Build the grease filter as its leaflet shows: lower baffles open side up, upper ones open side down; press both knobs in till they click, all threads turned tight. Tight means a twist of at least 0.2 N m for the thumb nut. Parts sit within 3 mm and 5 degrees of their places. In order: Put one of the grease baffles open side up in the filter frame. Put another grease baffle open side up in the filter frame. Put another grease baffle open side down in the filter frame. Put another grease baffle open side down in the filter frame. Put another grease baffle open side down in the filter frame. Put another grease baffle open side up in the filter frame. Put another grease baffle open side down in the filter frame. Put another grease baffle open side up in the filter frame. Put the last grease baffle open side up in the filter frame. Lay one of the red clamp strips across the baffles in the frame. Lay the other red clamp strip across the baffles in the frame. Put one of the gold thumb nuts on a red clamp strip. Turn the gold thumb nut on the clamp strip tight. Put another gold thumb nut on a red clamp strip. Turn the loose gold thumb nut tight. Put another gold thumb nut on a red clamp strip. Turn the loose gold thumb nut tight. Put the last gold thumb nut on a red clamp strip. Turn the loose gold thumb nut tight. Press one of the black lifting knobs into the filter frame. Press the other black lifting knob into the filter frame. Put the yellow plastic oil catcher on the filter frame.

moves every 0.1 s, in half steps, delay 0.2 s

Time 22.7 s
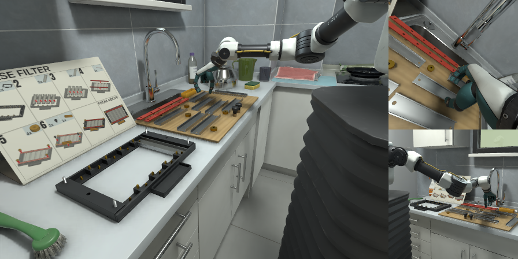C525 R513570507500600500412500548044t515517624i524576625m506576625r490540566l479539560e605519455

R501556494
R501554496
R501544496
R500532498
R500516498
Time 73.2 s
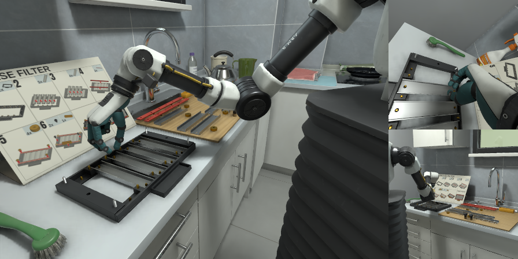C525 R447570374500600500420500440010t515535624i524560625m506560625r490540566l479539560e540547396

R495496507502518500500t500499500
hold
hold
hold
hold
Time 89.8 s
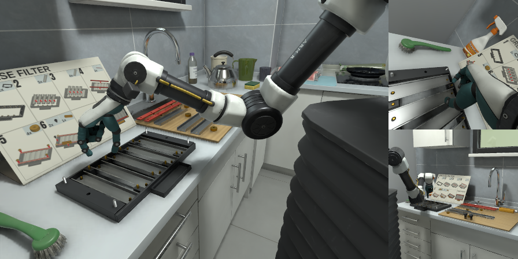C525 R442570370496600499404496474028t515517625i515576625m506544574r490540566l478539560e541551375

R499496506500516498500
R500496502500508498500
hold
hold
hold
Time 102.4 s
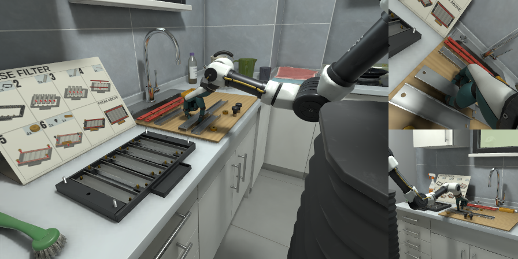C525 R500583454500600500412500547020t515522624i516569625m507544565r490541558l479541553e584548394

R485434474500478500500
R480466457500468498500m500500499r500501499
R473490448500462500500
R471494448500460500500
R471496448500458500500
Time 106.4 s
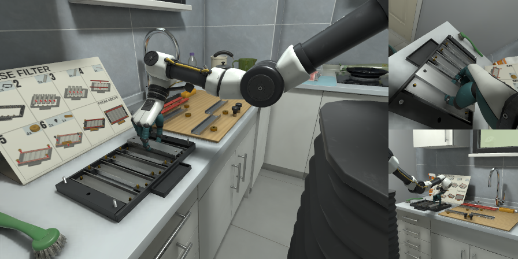C525 R468583398499600499451499413020t517522624i516569625m507545562r490543556l478541551e543532378

hold
hold
R502500498
R502490498
R502482498
R502478498
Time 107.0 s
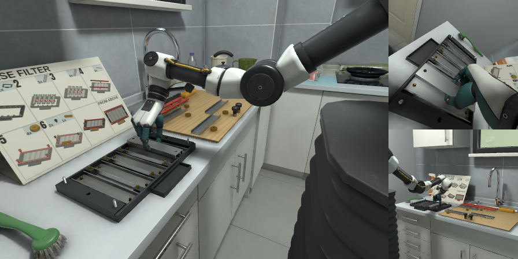C525 R468583398499600499451499413020t517522624i516569625m507545562r490543556l478541551e543532378

R503480496
hold
R503494496
hold
hold
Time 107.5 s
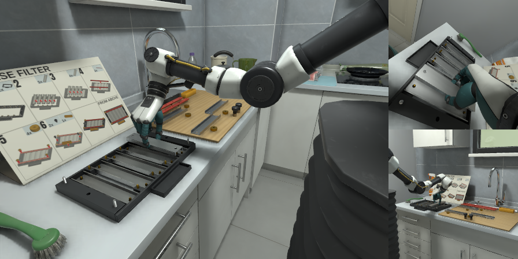C525 R468580398499600499451499413020t516522624i515569625m507545562r490543556l478541551e543532378

R500502498498496500500
R502508500496494501500
R502512500
R502512500498498502500
R500512498
R500512498
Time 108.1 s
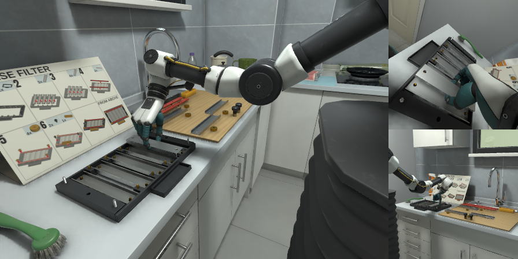C525 R468582399499600497454497411020t516522624i515569625m507545562r490543556l478541551e542531379

R501508496t500520495
hold
hold
hold
hold
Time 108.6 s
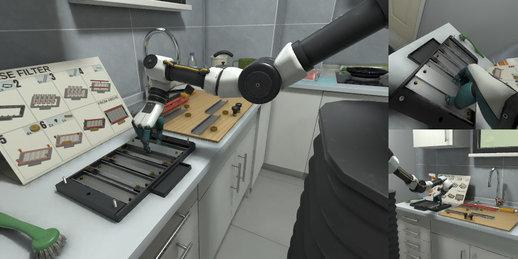C525 R468585399499600497454496411020t515522624i515569625m507545562r490543556l478541551e542530379

hold
hold
R503498496
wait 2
Rt501515496i502485496
Rt500505499i500495499
Rt500499500i500501500
Rt500497500i500503500
Rt500496500i500504500
R500498498
Rt500499500i500503500m500500502r500499501l500499501
Rm500499506r500499502l500499504
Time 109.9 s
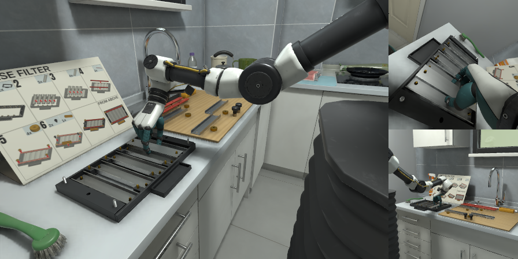C525 R468585398499600497454496411026t515518624i515573625m507545562r490543556l478541551e542531379

R502492498m500498507r500498506l500499503
R502474498m500499507r500499504l501499506
R502450498m499500506
R506426501500506500500r500498503l501499504
R511416506500512498500r500498503l500500502
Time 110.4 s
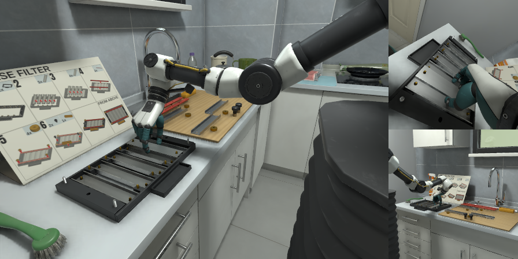C525 R468583399499600497454496411026t515518624i515575625m507543570r490541561l478540556e542531379

R520438513500524498500m500500501r500499503
R528470520500532498500r500500502
R531494522500538500500
R533498525500540500500r500501501
R533498523500542500500r500501501
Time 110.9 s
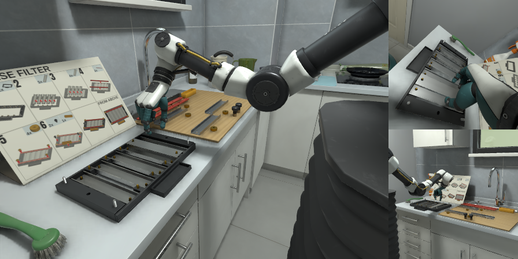C525 R472570402499600497440497420027t515518624i515576625m506543574r490539565l478539559e547535380

R533496523500542500500
R531496522500540500500
R531498524500540498500
R531498524500540498500
R531498524502540498500
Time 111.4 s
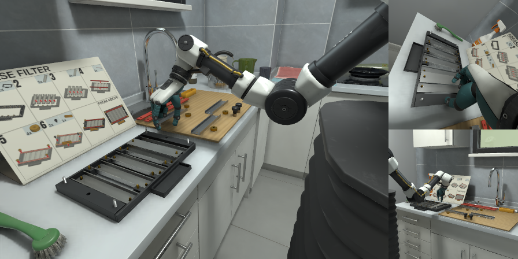C525 R480570408498600498417497445027t515518624i515576625m506543574r490540566l478539559e560545382

R533496525502540500500
R533496523500540500500
R533496525500540500500
R531498524500540498500
R531498524502540498500
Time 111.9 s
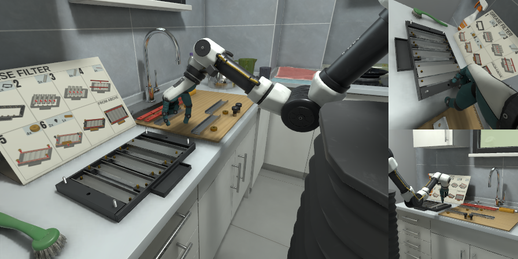C525 R487570414498600499403498476027t515518624i515576625m506543574r490540566l478539559e571550382

R531498522502540498500
R533496523500540498500
R533498523500540500500
R533498525500540500500
R531498524500540498500
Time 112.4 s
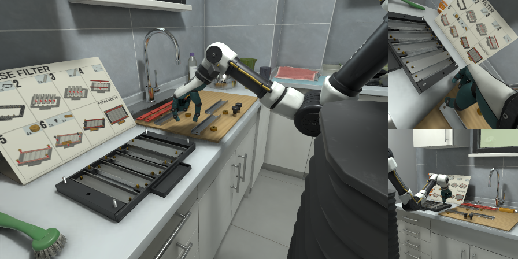C525 R495570421499600499400499509027t515518624i515576625m506543574r490540566l478539559e580553382

R529496524500540498500
R529496522500538498500
R524498517500530498500
R518496513502522500500
R509496505502514500500
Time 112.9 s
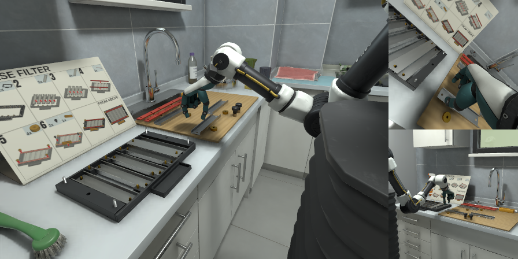C525 R502570427499600499408500540027t515518624i515576625m506543574r490540566l478539559e586555381

hold
hold
hold
hold
R501520496500498498500i500501500
R501542496
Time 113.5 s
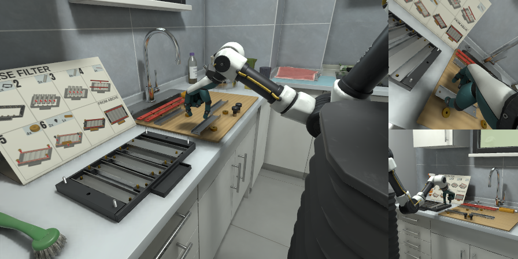C525 R503570428499600500412499547027t515518624i515576625m506543574r490540566l478539559e587555380

R501558496
R500554498500500500500
R500546498
R500534498
R500518498
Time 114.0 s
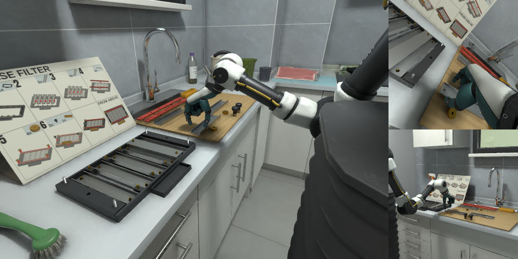C525 R503580428500600500412501547027t515518624i515576625m506543574r490540566l478539559e588557377

hold
hold
Rt500505500i500495500
Ri500495500
hold
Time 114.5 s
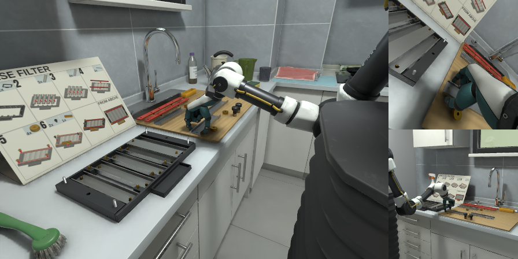C525 R503584428500600500412500547027t515518624i515576625m506543574r490540566l478539559e589557376

Rt500504500i500495500
Ri500495500
Rt500499500i500497500
Rt501503499i501495499
Rt501505499i501493499m500500497r500500497l501500498
Rt501506499
Rm500500497r500500497l501500497
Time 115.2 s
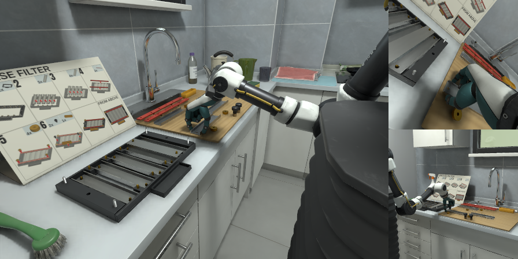C525 R503584428500600500412500547021t515523624i515573626m506543574r490540566l478539559e589557376

Rt500505499m500500497r500500497
Rm500500497l500500498
Rm500500497r500501498l500500498
hold
R501484496
R499460492m500501499r499501499l500501499
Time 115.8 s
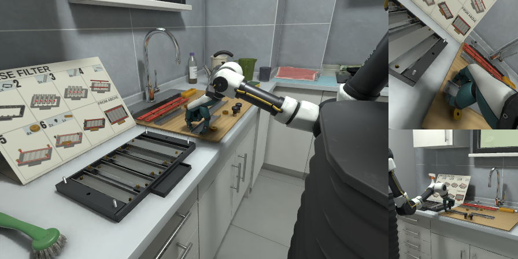C525 R503584428500600500412500547020t515523624i515573626m506543568r490540560l479540555e589557376

R492428485498500502500
R484402472494500503500
R479388461491500505500
R477384459491500505500
R481388459489500505500
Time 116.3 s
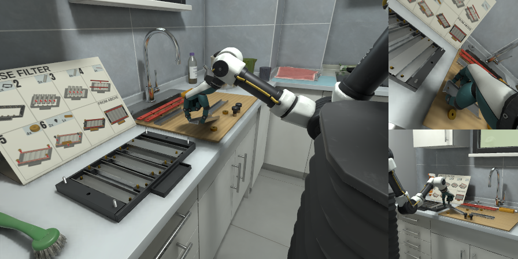C525 R502571425499600497412500547020t515523624i515572626m506544566r490541559l478541554e586556377

R481388461485500506500
R486406470483500508500
R492428483481500509500
R507458509481500509500
R521478537481500509500
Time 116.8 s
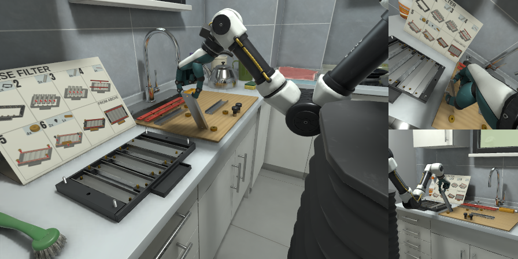C525 R497547416493599487412500547020t515523624i515572626m506544566r490541559l478541554e573552380

R534494559483500510500
R539498568481500509500
R543504572483500510500
R542506574487500506500
R544516579495500503500
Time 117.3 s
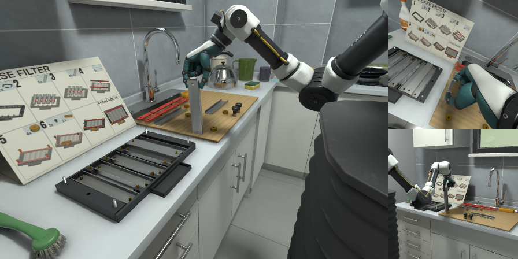C525 R503543426486595472412501547020t515523624i515572626m506544566r490541559l478541554e591543402

R543526583504500499500
R545542585513500494500
R545558583519500491500
R542574574524500487500
R537586566528500488500
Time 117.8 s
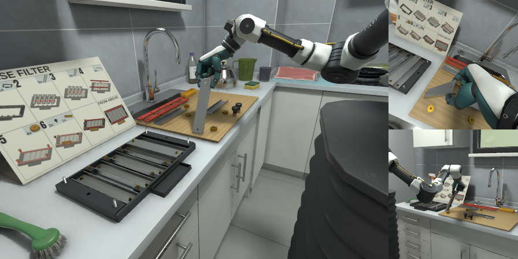C525 R513549446487595473411501546020t515523624i515572626m506544566r490541559l478541554e611528416

R529592554528500486500
R523596539526502487500
R515590526522502489500
R510578515517500492500
R505558507511500493500
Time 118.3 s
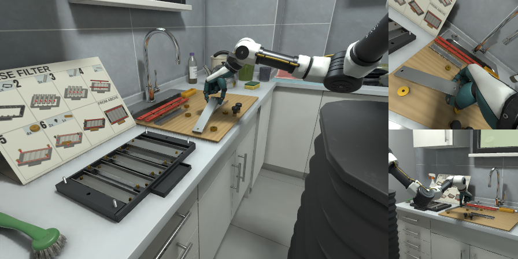C525 R521571461497600492412501547020t515523624i515572626m506544566r490541559l478541554e611533411

R504546503508500497500
R502530500
R500514500
hold
hold
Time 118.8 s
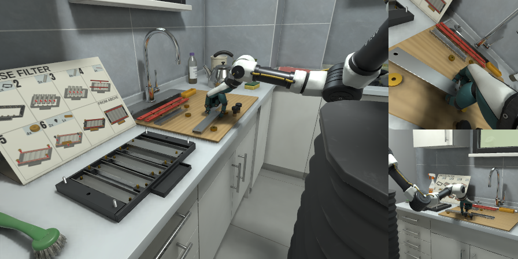C525 R523584463500600499412500547020t515523624i515572626m506544566r490541559l478541554e608541405

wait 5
Rt501503500i500497500
Rt499500500i500499500
Rt500498500i500502500
Rt500496500i500504500
Rt500496500i500504500
Ri500503500m500500501r500500501l500500501
Rm500499504r500500502l500499502
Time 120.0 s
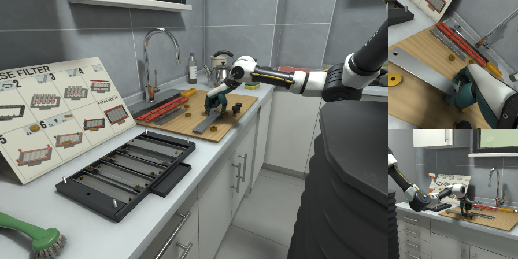C525 R522584464500600500412500547024t514521624i515574626m506544566r490541559l478541554e608541404

Rm500500506r500501503l500499504
R499488494t501499500m500500506r500501503l501499504
R495472489r500500502l501499503
R486468472m500500502r500500502l501500502
R473476448500498498500
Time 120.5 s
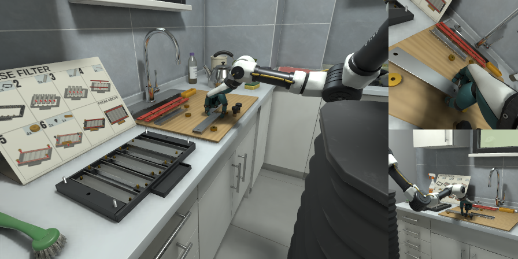C525 R522584463500600500412500547028t514518624i515577626m506544572r490542562l478539558e608541404

R463492428r500499501
R460502422500498500500r500499501
R468512437
R483522463r500499501
R494522485
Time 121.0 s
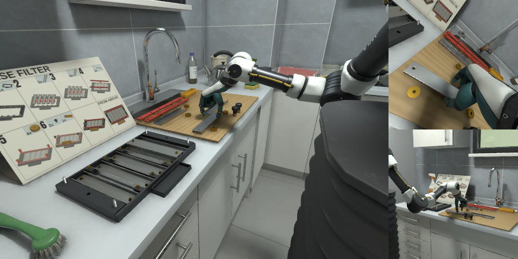C525 R516580452501600500411501546028t515517624i515577626m506544574r490541565l479539559e604546399

hold
hold
hold
Rt500505500i500494499
hold
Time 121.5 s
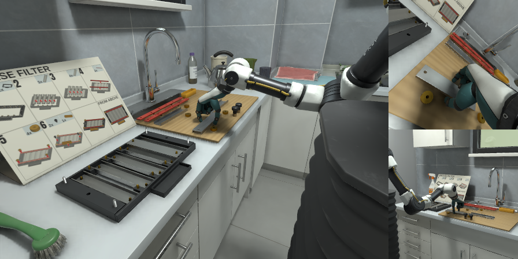C525 R514584447500600500411500546028t515517624i515577626m506544574r490540566l479539559e601550394

Ri500494500
Rt500504500i500496500
Rt499500500i499500500
Rt500507499i501493499m500500499r500500499l500500499
Rt501515497i502486497m500500497r500500497l500500497
Rt502519495i503481495
Ri502482495m500500497r500500497
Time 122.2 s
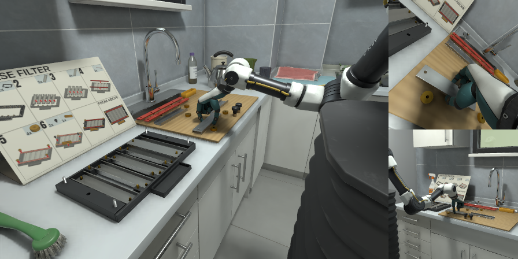C525 R514584447500600500411500546021t515522624i515572625m506544573r490540565l479539559e601550394

Rt502520495i502480495m500500497r500500497l501501498
Rm500500497l501501498
Rm500500497r500500497l501501498
Rm500500497r500501497l500500498
hold
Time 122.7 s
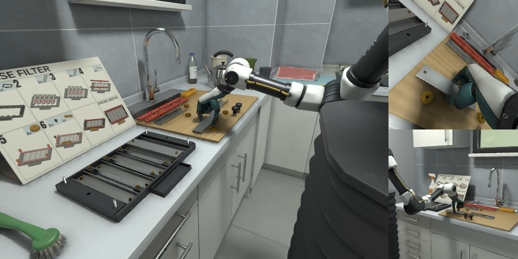C525 R514584447500600500411500546019t515523624i516571625m506544568r490540561l479540555e601550394

R500488498i502480494m500500497r500501497l500500498
R500470498
R499444496500498500500
R495420493500494500500m500501498r500501499l500501499
R488424484500486500500
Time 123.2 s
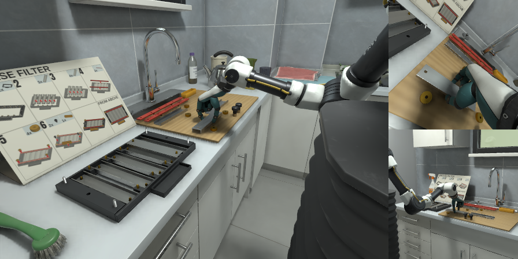C525 R514581447500600500411500546019t516523624i515570625m506544564r490541557l479540552e602549394

R479450473500474500500
R471478462500464500500
R467492457500460500500
R467496457500460500500
R467496457500460500500
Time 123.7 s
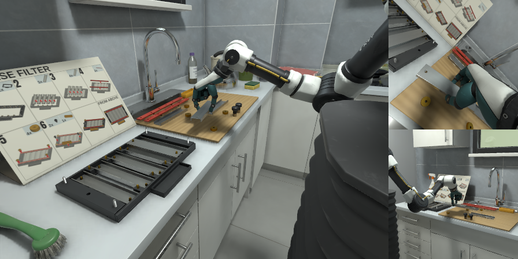C525 R509570442500600500404500529020t516523624i515570625m506545562r490542556l478541551e599546399

R467496459500460500500
R467496459500460500500
R467496459500460500500
R467496457500460500500
R469496457500460500500t500520495r499501499
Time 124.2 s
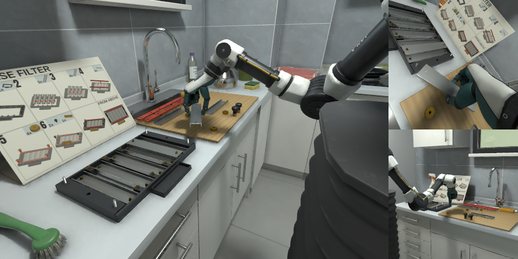C525 R502570433501600500400501496020t516523624i515570625m506545562r490542556l478541551e590547396

R469496457500460500500
R469494459500460500500
R467496457498460500500
R467496459500462500500
R467496459500462500500
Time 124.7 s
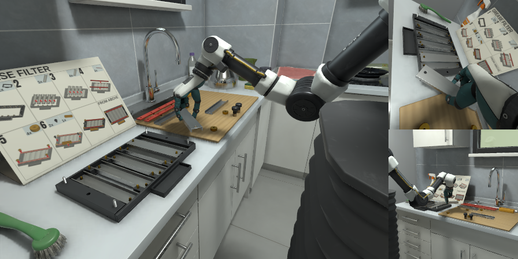C525 R494570423501600501407501463020t514523624i515570625m506545562r490543556l478542551e578547392

R469494459500462502500
R469494459500462500500
R473496464500466500500
R480496471500474500500
R489496480500482500500
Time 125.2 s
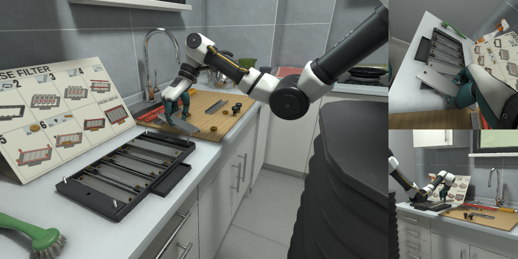C525 R486570414501600500423501436020t514523624i515570625m506545562r490543556l478542551e565544388

hold
hold
hold
hold
R500496498
hold
